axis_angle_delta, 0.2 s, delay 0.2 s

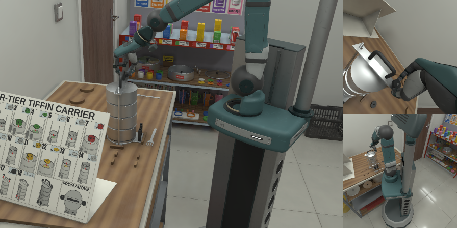R 238 -410 1148, -14 -10 -99, 58 -81 0, 10, tips 14 29 124, 15 64 125, 6 44 72. Base. Camera 1176 459 1620, -74 -51 -45, -59 80 6

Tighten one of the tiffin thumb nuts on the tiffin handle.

position: -0.2 0.0 0.0; rotation: 0.17 -0.57 -0.80 44.3; gripper: 0.0; thumb: 0.4 1.6 -0.4; index: 0.3 -1.5 -0.5; middle: 0.0 0.0 -0.5
